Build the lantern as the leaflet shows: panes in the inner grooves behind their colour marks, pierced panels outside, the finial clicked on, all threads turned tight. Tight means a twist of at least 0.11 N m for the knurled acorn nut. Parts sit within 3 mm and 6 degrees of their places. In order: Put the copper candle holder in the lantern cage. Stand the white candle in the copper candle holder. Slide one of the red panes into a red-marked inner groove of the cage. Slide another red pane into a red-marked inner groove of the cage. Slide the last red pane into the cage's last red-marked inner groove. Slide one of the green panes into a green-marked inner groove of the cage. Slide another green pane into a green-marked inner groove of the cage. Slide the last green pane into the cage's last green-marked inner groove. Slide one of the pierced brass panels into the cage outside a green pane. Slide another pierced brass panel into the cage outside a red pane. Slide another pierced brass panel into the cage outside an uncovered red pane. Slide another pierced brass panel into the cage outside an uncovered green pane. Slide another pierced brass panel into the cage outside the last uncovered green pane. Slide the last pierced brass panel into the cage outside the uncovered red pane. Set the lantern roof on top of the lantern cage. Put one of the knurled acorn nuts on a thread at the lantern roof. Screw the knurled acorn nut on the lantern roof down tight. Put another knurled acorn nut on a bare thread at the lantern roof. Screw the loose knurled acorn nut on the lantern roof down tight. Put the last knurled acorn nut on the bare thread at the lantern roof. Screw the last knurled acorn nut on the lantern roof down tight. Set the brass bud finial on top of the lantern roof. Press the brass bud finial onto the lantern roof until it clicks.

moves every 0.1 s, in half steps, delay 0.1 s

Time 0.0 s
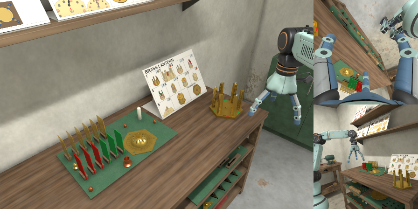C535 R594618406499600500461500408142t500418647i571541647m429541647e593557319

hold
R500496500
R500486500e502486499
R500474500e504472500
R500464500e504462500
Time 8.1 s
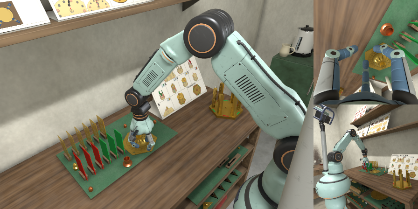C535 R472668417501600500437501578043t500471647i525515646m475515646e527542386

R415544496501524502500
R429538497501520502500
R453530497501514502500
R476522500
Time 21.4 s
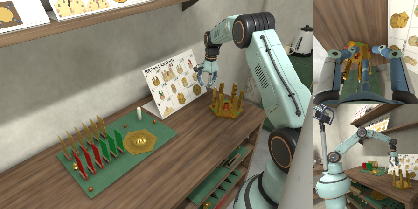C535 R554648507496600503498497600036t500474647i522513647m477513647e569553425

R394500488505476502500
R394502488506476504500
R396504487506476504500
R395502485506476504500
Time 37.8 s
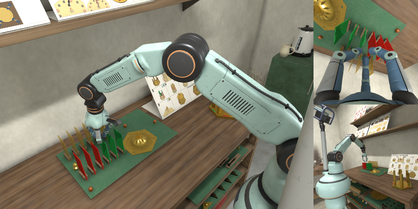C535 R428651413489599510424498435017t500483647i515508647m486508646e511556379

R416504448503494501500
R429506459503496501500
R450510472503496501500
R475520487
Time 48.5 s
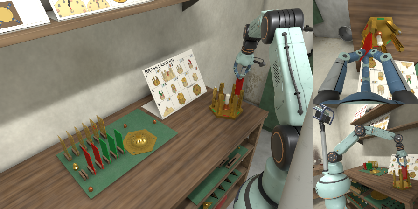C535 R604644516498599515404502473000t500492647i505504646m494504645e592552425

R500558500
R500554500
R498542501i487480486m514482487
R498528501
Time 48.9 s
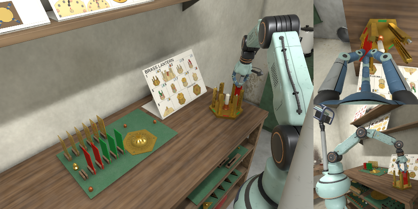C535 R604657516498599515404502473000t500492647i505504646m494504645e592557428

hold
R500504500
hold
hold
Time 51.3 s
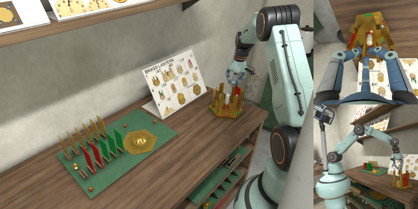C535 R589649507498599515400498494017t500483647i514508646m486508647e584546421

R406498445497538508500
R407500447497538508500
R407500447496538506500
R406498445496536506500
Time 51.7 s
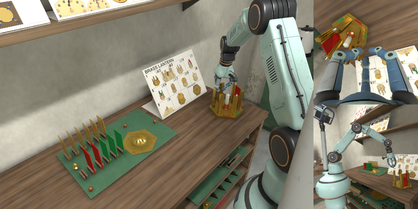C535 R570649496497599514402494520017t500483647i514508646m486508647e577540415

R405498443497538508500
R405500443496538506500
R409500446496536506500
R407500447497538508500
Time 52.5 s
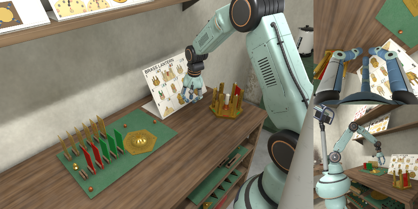C535 R528648471496599512430489570018t500483647i514508646m486508647e560533402

R407498447496538506500
R407498447496538506500
R406500445498538505500
R406500445498538505500
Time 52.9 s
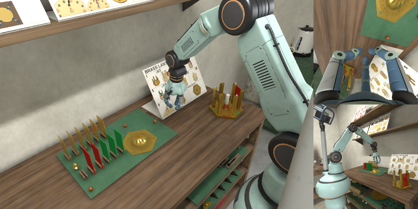C535 R508648460496599511453488588018t500483647i514508646m486508647e551533396

R405500443496538506500
R406500445496538506500
R406500445496538506500
R407500447496538506500
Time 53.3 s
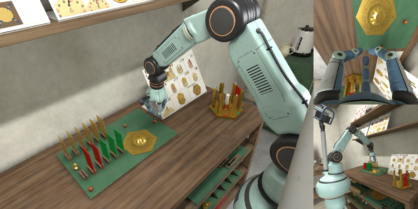C535 R487648447496599510481489598018t500483647i514508646m486508647e542535392

R407498447496538506500
R406498445496538506500
R406500445498538505500
R404500446498538505500
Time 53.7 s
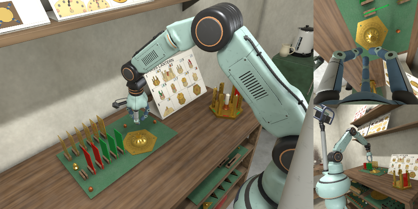C535 R466648435495599509510492599018t500483647i514508646m486508647e532539388

R405500448496538506500
R407500447496538506500
R406500445496538506500
R406500445497536503500
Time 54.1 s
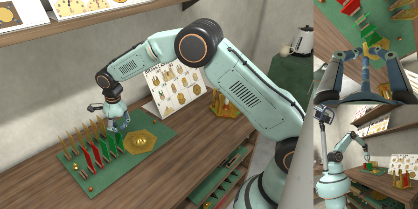C535 R445648423495600508539495592018t500483647i514508646m486508647e521547384

R404500446497538503500
R408500449498538505500
R415502450496534506500
R432516460497526503500
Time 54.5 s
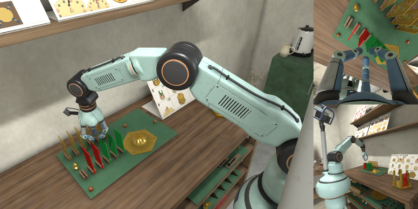C535 R425648411495600507563498578018t500483647i514508646m486508647e509560379

R451530473499520503500
R472534486
R489530494499504503500
R499518498
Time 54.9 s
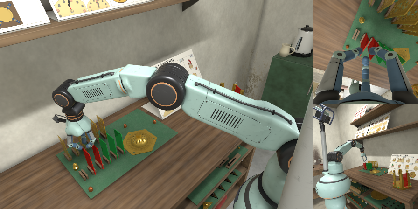C535 R416654405495600507572499569018t500483647i514508646m486508647e501573376

hold
hold
R501506502
R501514502
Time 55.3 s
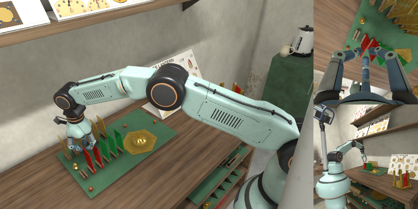C535 R416655405494600507572500569018t500483647i514508646m486508647e501573376

R501522502500498500500
R501524502t500505500i496498500m504497500
R500522500
R500516500t500505500m504497500
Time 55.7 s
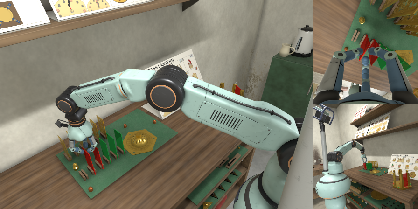C535 R416660406494600507572500570013t500485647i513507646m487507647e501575377

R500508500t500505500i496498500m505498500
Rt500505500i496498500m505498500
Rt500500499i496498500m501500500
Rt500499499i496497500
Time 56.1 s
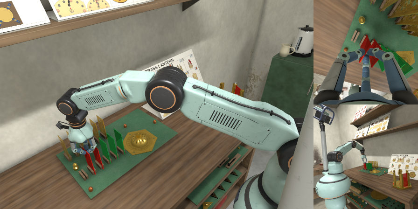C535 R416661406494600507572500570005t500490647i509506647m491506648e500576377

Ri495496499
Rt500504498i496497497m505496497
Rt500513494i487492491m515491491
Rt500520489i480487483m523486483
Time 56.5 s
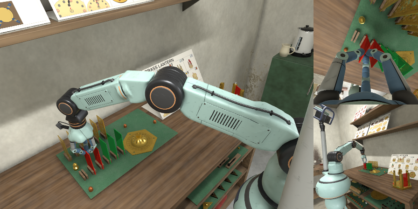C535 R416661406494600507572500570002t500489646i506504646m492505646e500576377

R500488500t500521487i477486481m525485480
R500474500t500520488
R500468500
R500472500i477486481
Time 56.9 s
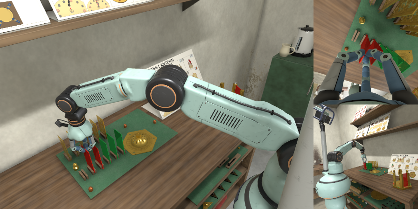C535 R416658406494600507572500570000t500491646i505504645m495504645e501574377

R498482501t500519488
hold
hold
R502500499
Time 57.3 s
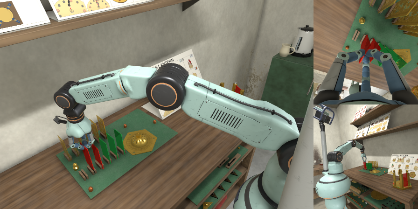C535 R416655406494600507572500570000t500491646i505504645m495504645e501573377

hold
hold
R502486499499502498500
R504470498499506498500
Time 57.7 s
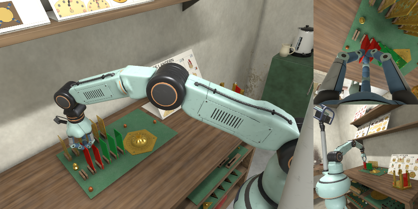C535 R416654406494600506572500570000t500491646i505504645m495504645e501573377

R507444497500512500500
R514420496500516500500
R521402497498520501500
R529398502497522499500
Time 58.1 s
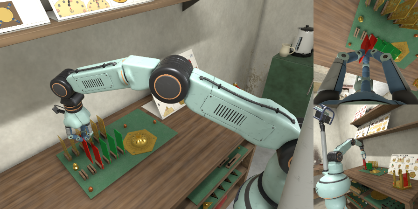C535 R418640405495600507578500562000t500491646i505504645m495504645e504567376

R544406516499524498500
R559418529499526498500
R574440544497528499500
R584464557497526499500
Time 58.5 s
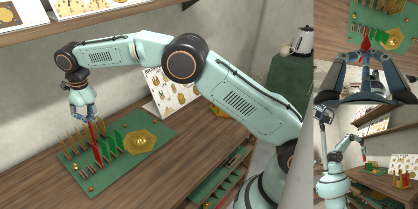C535 R429621409496600507589501546000t500491646i505504645m495504645e512553376

R589484563499524498500
R587494564499522498500
R588498566500520500500
R591500567500520500500
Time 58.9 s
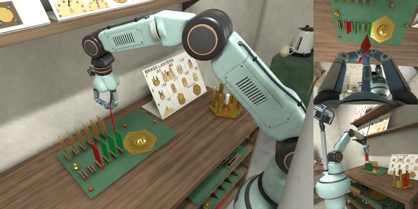C535 R448618423497600506596501529000t500491646i505504645m495504645e525541380

R590500565499522498500
R587500564499522498500
R586500567499520498500
R588498566499520498500
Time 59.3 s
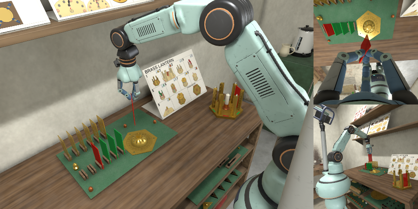C535 R468618438498600506599501514000t500491646i505504645m495504645e536534384

R588498566501522497500
R587500564502522499500
R588500566502522499500
R590500565499520498500
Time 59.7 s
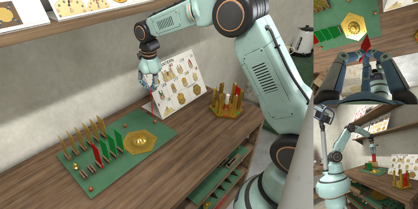C535 R487618453499600506600501497000t500491646i505504645m495504645e545531388

R588500566499520498500
R588500566501522497500
R588500566502522499500
R588498566500520500500
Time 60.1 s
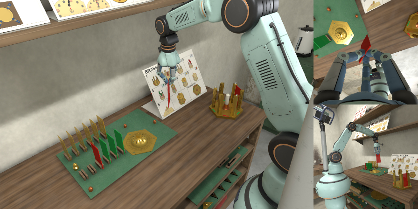C535 R507618468501600506598500481000t500491646i505504645m495504645e552530394

R588498566499520498500
R585500565501522497500
R586500567502522499500
R588500566502520499500
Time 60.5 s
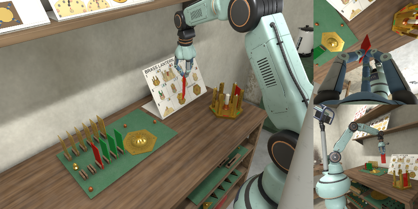C535 R526618482502600505594500465000t500491646i505504645m495504645e558533401

R588500566502520499500
R587502564502522499500
R587500564501522497500
R586500567501520497500
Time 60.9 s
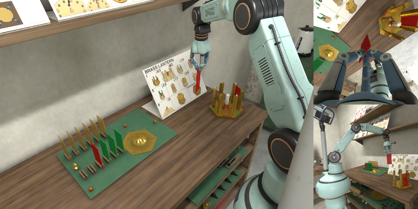C535 R546618497502600505587500451000t500491646i505504645m495504645e565537409

R586500567502520499500
R589500568502522499500
R585500565502522499500
R582504562502520499500
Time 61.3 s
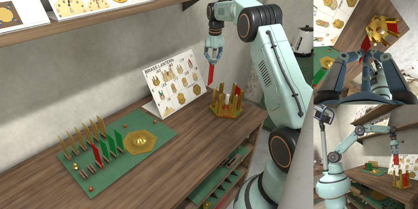C535 R568618513504600505577500436000t500491646i505504645m495504645e574551424

R566516552502516499500
R549530537502512499500
R526534519
R510530507
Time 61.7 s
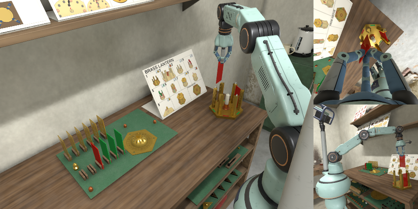C535 R579622522504600505571501429000t500491646i505504645m495504645e579561431

R501516502
hold
hold
hold
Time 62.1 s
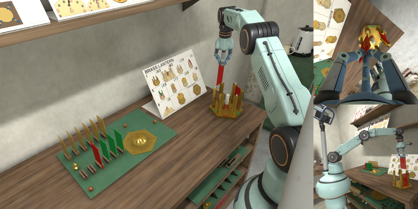C535 R579625522505600505571501429000t500491646i505504645m495504645e579562432

R500502500
R499506498
R499508498
R499508498
R499510498
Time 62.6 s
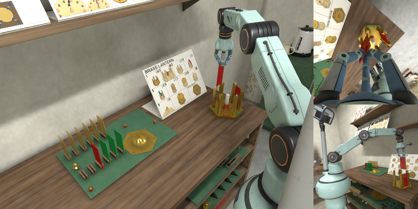C535 R579626522505600506571501429000t500491646i505504645m495504645e579562431

R500508500
R500508500
R500510500
R500508500
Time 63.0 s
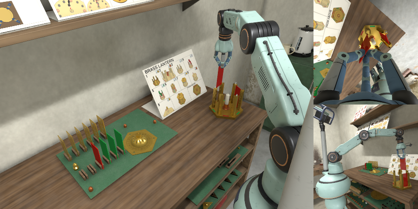C535 R579628522505600505571501429000t500491646i505504645m495504645e579562431

hold
hold
hold
R500510500
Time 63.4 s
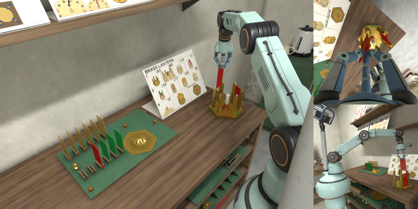C535 R579629522505600506571501429000t500491646i505504645m495504645e579562431

R500522500
R500538500
R500550500
R499558498
